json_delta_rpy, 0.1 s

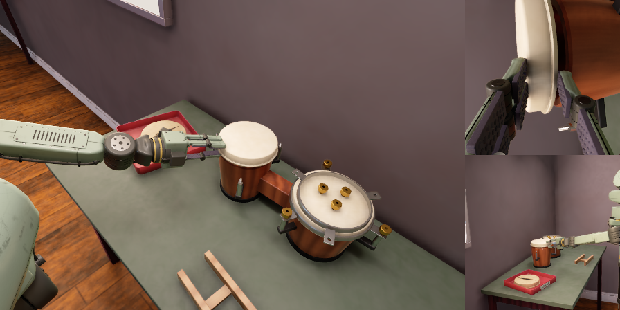R 684 -222 197, 48 -84 -23, -12 20 -97, 30. Base. Camera 122 -303 697, 74 4 -68, 12 -99 7

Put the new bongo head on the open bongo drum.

{"arm": {"grip": 0.20}}
